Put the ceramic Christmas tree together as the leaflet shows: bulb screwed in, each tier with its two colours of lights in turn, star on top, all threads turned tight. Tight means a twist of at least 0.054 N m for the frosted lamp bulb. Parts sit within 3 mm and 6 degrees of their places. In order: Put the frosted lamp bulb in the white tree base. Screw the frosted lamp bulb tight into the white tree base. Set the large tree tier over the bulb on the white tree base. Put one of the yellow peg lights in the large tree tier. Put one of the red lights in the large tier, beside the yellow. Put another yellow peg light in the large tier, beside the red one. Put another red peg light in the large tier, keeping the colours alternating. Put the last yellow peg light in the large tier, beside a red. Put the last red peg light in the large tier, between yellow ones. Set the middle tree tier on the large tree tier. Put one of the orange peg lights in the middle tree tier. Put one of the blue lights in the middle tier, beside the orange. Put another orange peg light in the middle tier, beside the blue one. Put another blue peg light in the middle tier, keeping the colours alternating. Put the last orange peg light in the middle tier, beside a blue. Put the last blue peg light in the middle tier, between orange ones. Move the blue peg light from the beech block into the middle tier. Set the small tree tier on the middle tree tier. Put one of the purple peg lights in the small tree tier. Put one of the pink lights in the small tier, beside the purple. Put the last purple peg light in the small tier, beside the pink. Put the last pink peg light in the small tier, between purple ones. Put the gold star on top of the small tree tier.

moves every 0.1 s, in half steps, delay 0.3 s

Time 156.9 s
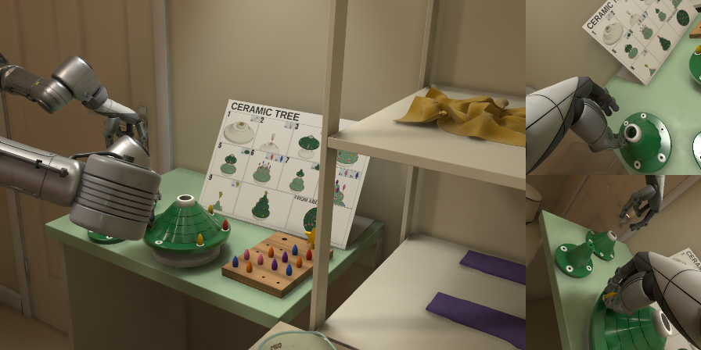C521 R439644554517597517486486598004t517540635i526561635m507559635r489546562e452580437 L416626612500600500418500443043t514479634i526420636m507420635r489457571e318583644

hold
Rt500499500i500501500m500502500
Ri500501500m500502500
Rt500497500i500504500m500504500
Ri500503500
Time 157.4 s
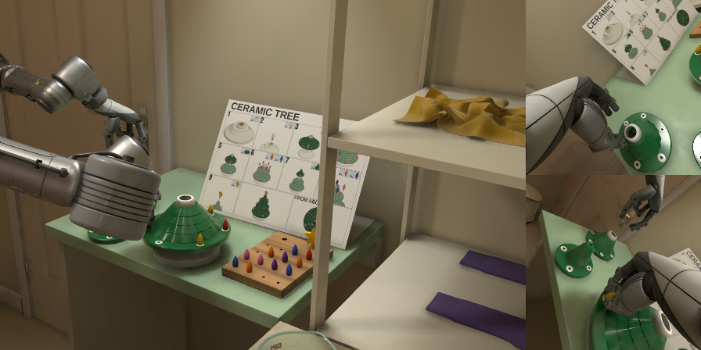C521 R439644554517597517486486598006t517539635i526563635m507559636r489546562e452580437 L416626612500600500418500443043t514479634i526420636m507420635r489457571e318583644

Rm500503500r500499503
Ri499499500r500499505
R498488499r500499506
R498470499r500499505
R501450498t500498500i500502500m500503500r500499504
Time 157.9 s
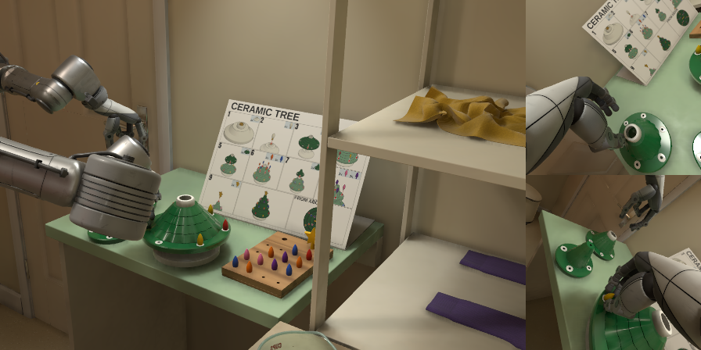C521 R439644554517597517486486598013t516536635i526566635m507564635r489546563e452580437 L416626612500600500418500443043t514479634i526420636m507420635r489457571e318583644

R507432499t500497500i500503500
R526428495500506500500
R549434490497516501500m500501500
R575448485497524501500e501448492
R594464482498530499500e501460492
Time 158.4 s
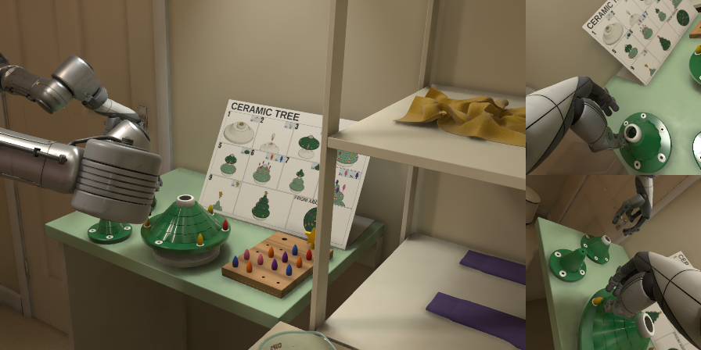C521 R440634554517597517487485598017t516534635i526567635m507567635r489544571e453572436 L416626612500600500418500443043t514479634i526420636m507420635r489457571e318583644

R601478480498532499500e500482494
R603486481498534499500e501492498
R604492482498534499500
R603502481496534498500
R603512481497534497500
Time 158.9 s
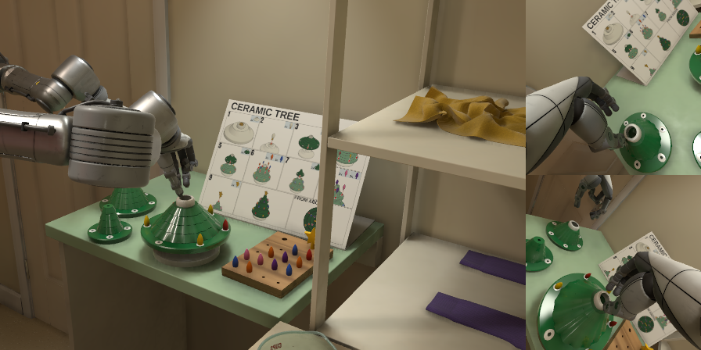C521 R461622550519598511509487599019t516533635i526568635m507568635r489544571e453561432 L416626612500600500418500443043t514479634i526420636m507420635r489457571e318583644

R602524483499534497500
R597536483498534499500
R593544484496534498500
R590550485497534497500
R590554485497532497500e504542545
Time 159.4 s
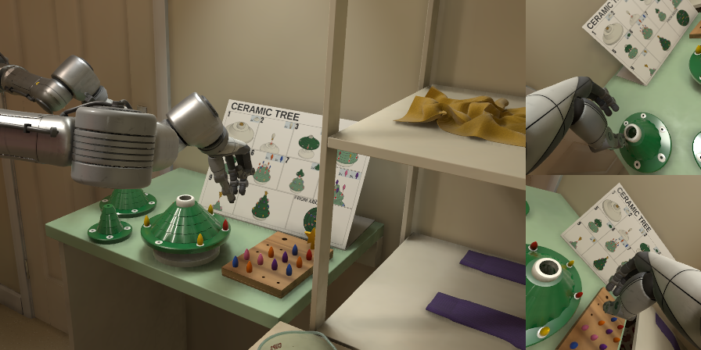C521 R491624545521598502540490591019t516533635i526568635m507568635r489544571e453562434 L416626612500600500418500443043t514479634i526420636m507420635r489457571e318583644

R588556484497532497500e503540551
R586554485500532496500e503544557
R570548487499526497500
R544536492499516497500
R520524497500508496500
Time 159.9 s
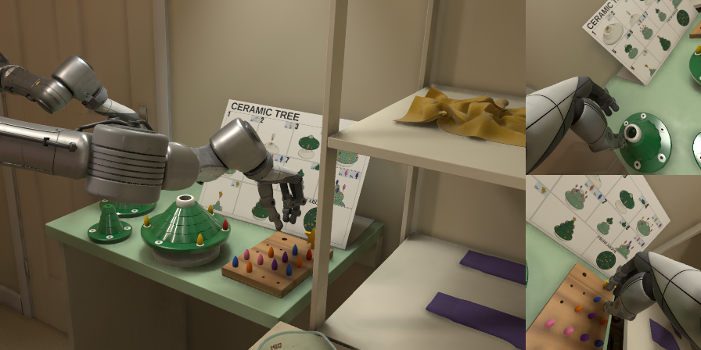C521 R517638540519598492567492574019t516533635i526568635m507568636r489544571e455571445 L416626612500600500418500443043t514479634i526420636m507420635r489457571e318583644

R505510498500504496500
hold
hold
hold
hold
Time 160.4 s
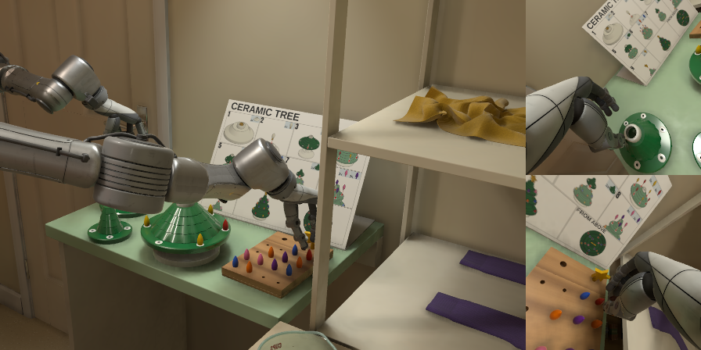C521 R529647538519598489577492564019t516533635i526568635m507568636r489544571e454578452 L416626612500600500418500443043t514479634i526420636m507420635r489457571e318583644

hold
R496498500
hold
hold
hold
R498510499
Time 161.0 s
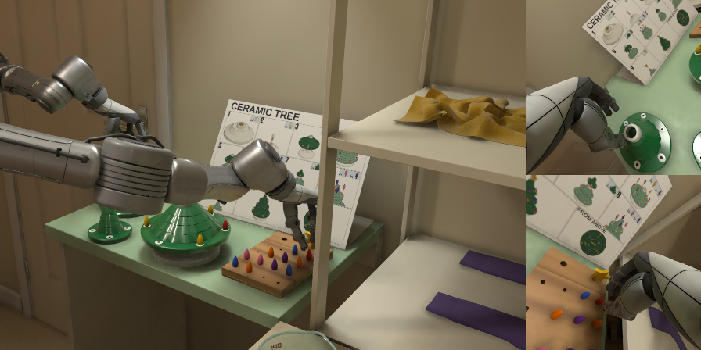C521 R528647538520597489577492564019t516533635i526568635m507568636r489544571e454578452 L416626612500600500418500443043t514479634i526420636m507420635r489457571e318583644

R498524499
R496532498
R496528498
R496518498
R497504501500500500500
R498498499
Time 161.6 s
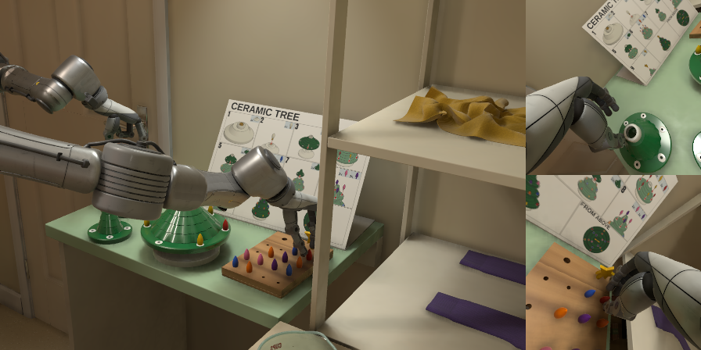C521 R528652538520597489577492564019t516533635i526568635m507568636r489544571e454581453 L416626612500600500418500443043t514479634i526420636m507420635r489457571e318583644

Rt501504500i500498500m500498500
Rt501507500i500495500m500495500
Ri500495500m500495500
R496498498t501507500i500495500m500494500
Rt501506500i500495500m500494500
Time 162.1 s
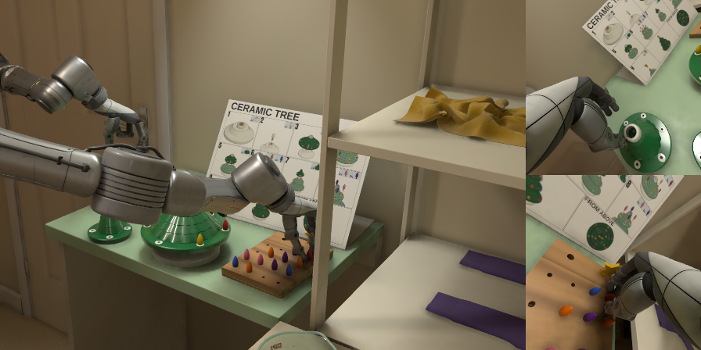C521 R528654538520597489577492564018t516533635i526568635m507568636r489544571e453583454 L416626612500600500418500443043t514479634i526420636m507420635r489457571e318583644

Rt500501500i500494500m500497500
Rt501505498i500498499m500498498
Rt501510496i499497498m499497497r500500498
Rt502514495m499496497r500500497
Rt501509497m500497499r500500497
